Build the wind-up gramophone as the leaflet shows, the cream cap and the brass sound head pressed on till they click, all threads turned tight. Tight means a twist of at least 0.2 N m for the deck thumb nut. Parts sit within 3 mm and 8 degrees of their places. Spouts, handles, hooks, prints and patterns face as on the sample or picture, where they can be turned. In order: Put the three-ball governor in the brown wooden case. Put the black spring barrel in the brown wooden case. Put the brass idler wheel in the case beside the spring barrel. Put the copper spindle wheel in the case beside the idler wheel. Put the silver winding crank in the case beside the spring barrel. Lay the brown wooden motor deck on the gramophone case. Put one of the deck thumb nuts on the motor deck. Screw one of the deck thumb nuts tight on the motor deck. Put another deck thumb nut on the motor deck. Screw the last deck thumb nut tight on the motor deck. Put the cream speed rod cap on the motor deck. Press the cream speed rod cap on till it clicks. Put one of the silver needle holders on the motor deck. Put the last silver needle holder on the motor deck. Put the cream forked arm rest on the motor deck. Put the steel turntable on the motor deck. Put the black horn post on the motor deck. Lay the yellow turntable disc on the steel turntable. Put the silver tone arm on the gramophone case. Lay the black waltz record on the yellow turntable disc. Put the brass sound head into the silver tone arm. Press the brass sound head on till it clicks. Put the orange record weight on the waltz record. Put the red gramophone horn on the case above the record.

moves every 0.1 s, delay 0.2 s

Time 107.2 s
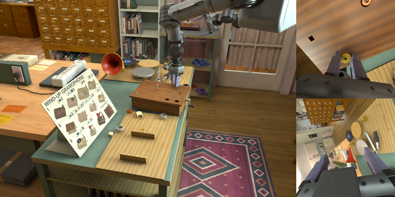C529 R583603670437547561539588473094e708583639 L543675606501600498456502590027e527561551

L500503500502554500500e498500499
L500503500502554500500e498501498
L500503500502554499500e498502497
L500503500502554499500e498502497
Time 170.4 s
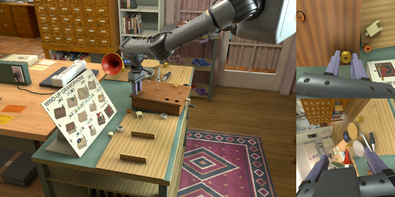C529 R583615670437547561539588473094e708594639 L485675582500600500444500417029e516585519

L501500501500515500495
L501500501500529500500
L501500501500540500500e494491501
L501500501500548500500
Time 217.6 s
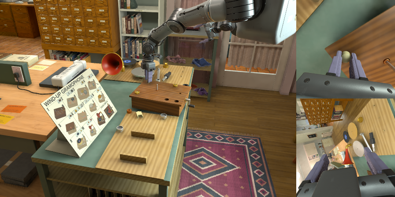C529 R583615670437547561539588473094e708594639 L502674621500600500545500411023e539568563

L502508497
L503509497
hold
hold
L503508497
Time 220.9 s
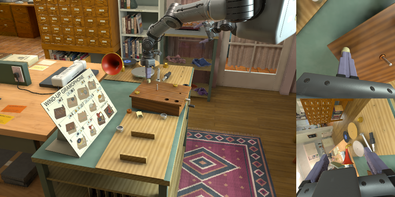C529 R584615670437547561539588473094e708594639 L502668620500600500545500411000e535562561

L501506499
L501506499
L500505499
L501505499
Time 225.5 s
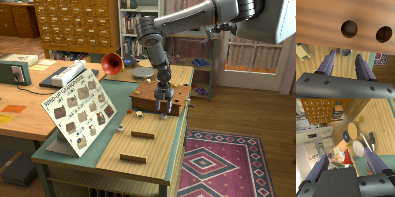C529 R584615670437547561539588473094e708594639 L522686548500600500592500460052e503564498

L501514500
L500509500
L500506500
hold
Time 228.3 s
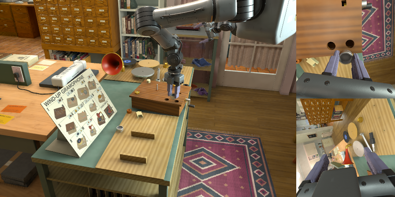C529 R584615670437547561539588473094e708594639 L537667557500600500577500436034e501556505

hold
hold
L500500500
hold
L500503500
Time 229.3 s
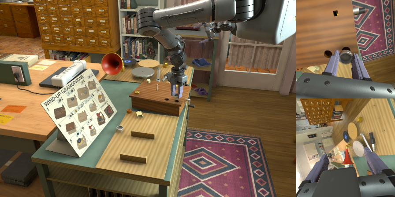C529 R584615670437547561539588473094e708594639 L540670559500600500573500431034e503559511

L500508500
L500507500
L500504500
L500503500
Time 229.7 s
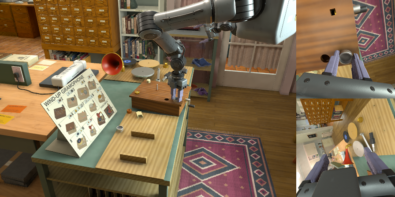C529 R584615670437547561539588473094e708594639 L541675559500600500572500431034e504562512

L500504500
hold
hold
L500502500
L500499500
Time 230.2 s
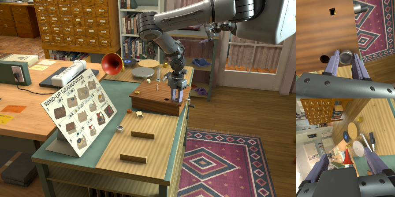C529 R583615670437547561539588473094e708594639 L541676559500600499572499431034e504562512

L500496500
L500494499
L499495499
hold
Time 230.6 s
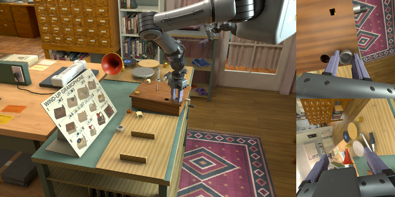C529 R584615670437547561539588473094e708594639 L541675559500600500572500431034e504562512

L500501499
L500504499
L500506499
L500506499
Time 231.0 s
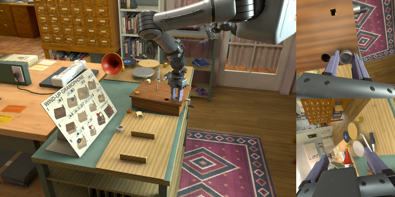C529 R584615670437547561539588473094e708594639 L541674559500600500572500431034e503561511

L499504499
L500503499
L500504499
hold
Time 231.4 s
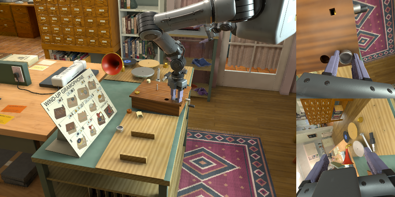C529 R584615670437547561539588473094e708594639 L541676559500600500572500431034e504562512

hold
L500501499
L500498499
L499492499
L499486499
L499483499
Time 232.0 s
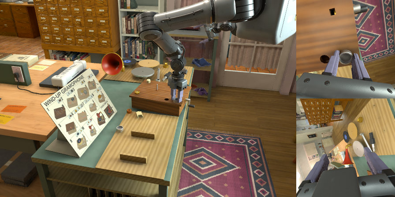C529 R584615670437547561539588473094e708594639 L541675559500600500572500431034e504562511

L500484500
L500488501
L500493501
L500497500
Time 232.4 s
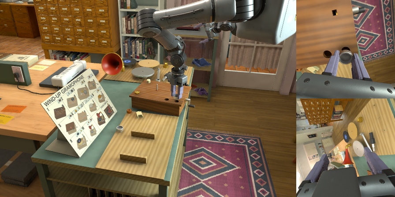C529 R583615670437547561539588473094e708594639 L540669559500600500572500431034e503558510

L501499500
hold
hold
L500497500
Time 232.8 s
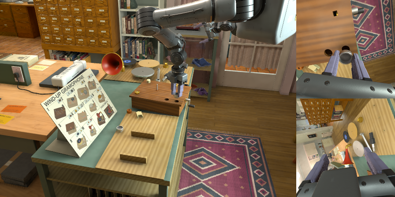C529 R584615670437547561539588473094e708594639 L541667559500600500572500431034e502557510

L500495500
L500495500
hold
L500502500
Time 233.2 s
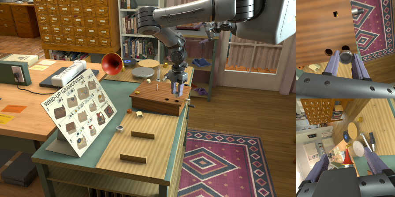C529 R583615670437547561539588473094e708594639 L541666559500600500572500431034e502557510

L500506500500500499500
L500508501
L500509501e501502504
L500509500500499500500
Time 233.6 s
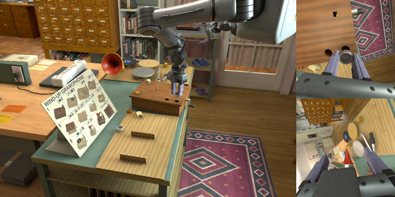C529 R584615670437547561539588473094e708594639 L541667559501600500572499431034e502557510

L500509500
L501509500
L501508501
L500508500
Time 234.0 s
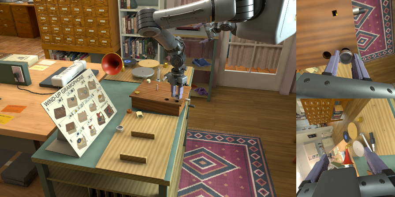C529 R583615670437547561539588473094e708594639 L541671559501600500573499432034e503559511

L500508500
L500508500
L500507501
L500505500
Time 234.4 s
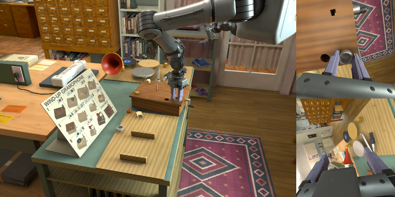C529 R584615670437547561539588473094e708594639 L541675559501600500573499431034e503561512

L500503500
hold
hold
L500503499
L499503499500500500513
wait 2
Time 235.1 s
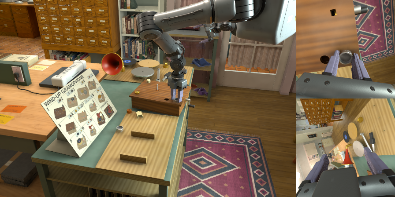C529 R583615670437547561539588473094e708594639 L541676560501600500573499432034e504562512

hold
L500503499
hold
hold
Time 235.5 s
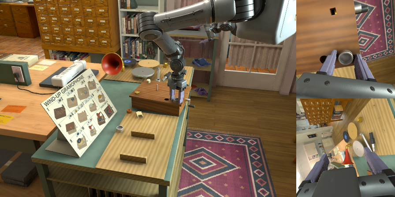C529 R584615670437547561539588473094e708594639 L541677559501600500573499431047e504562512

L500496500
L499491499
L496485498500499500500
L491481496500498500500
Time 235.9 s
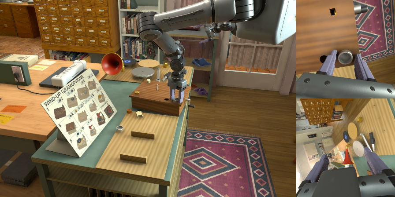C529 R584615670437547561539588473094e708594639 L541675559501600500573499432047e504562512

L481485490500495500500
L470493484500492500505
L463501480500490500500
L460507478500489500500
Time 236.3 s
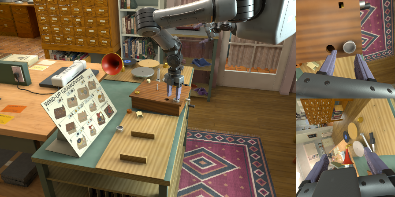C529 R584615670437547561539588473094e708594639 L534669556501600500577499436047e502557506

L459509478500489500500
L459510478500490500500
L459510479500489500500e501497480
L459510478500489500500e501496484
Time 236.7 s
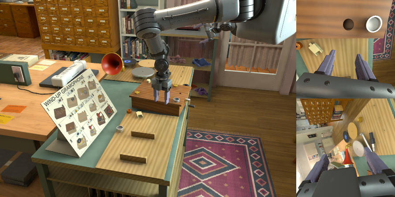C529 R584615670437547561539588473094e708594639 L517672547501600500586499449052e501555492

L458509479500489501500e502500485
L458510478500489501500e502502487
L460510478500489500500
L459509478500489500500
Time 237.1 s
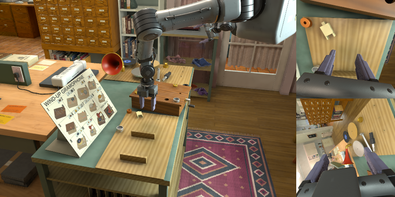C529 R584615670437547561539588473094e708594639 L499676537501600500593499464052e502555484

L459509479500490500500
L459510479500490500500
L461510479499489501500
L463508480499490501500
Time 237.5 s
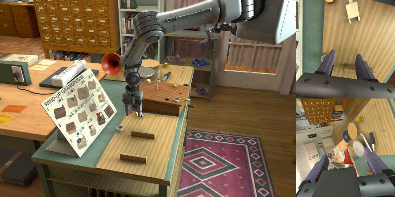C529 R583615670437547561539588473094e708594639 L481680527501600500598499480052e502556481

L472506486500493500500
L482504491500496500500
L492502496500498501500
L498501499
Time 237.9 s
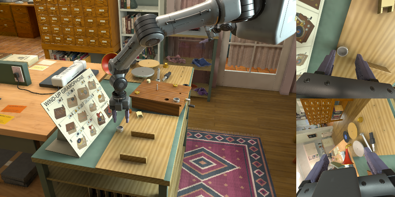C529 R583615670437547561539588473094e708594639 L467683520501600500600499493052e503559483

L500500500
hold
L500500500
L500504500
L500509500
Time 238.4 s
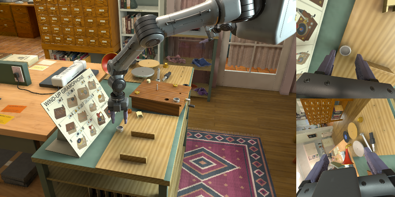C529 R584615670437547561539588473094e708594639 L465684519500600500600500494052e503560483

L500514501
L500518501
L500517500
L500514500
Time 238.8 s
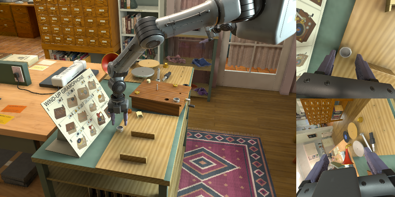C529 R584615670437547561539588473094e708594639 L465688519500600500600500494052e503563485

L499510500
L500506500
hold
hold
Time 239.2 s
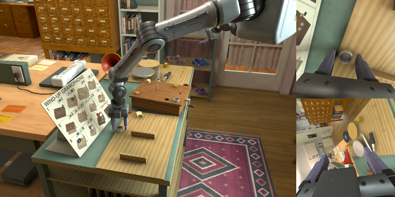C529 R584615670437547561539588473094e708594639 L465694519500600500600500494052e504567489

L500500500500499500460
L500500500500499500460
L500500500500500500460
hold
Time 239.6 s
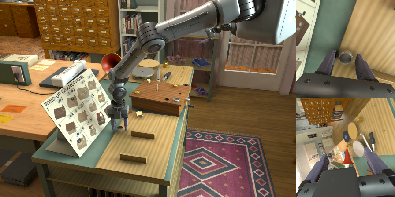C529 R584615670437547561539588473094e708594639 L465694519500600500600500494052e504568489

hold
L500500500500500500463
hold
hold
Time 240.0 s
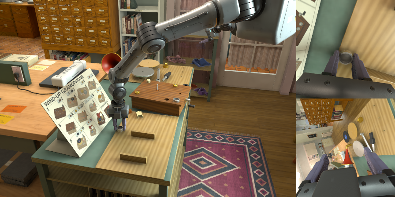C529 R584615670437547561539588473094e708594639 L465694519500600500600500494034e504568489

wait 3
L500496500
L500492500
L503486502500502500500
L508481506500505500500
L516481512500510500500
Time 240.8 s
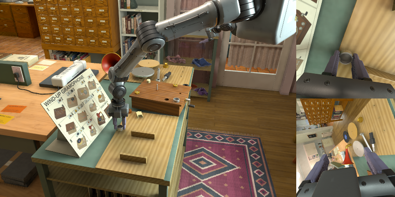C529 R584615670437547561539588473094e708594639 L465692519500600500600500494034e504566488

L524484517500515499500
L529487521500519499500
L532488523500521500500
L533488524500521500500
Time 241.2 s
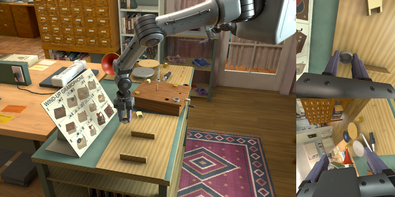C529 R584615670437547561539588473094e708594639 L473684525500600500597500476034e503560484

L533488524500521499500e499495503
L533488524500521499500e499496505
L533488524500521500500e498495510
L533488524500521500500e497493515
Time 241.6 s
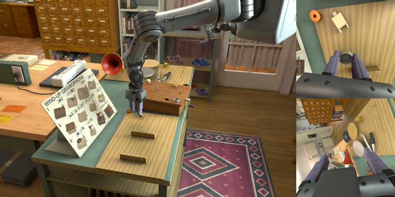C529 R583615670437547561539588473094e708594639 L488679535500600500584500446034e502556485

L533488524500521500500e498495515
L533488524500521500500e498494518
L533488524500521499500e499496520
L533488524500521499500e499495522
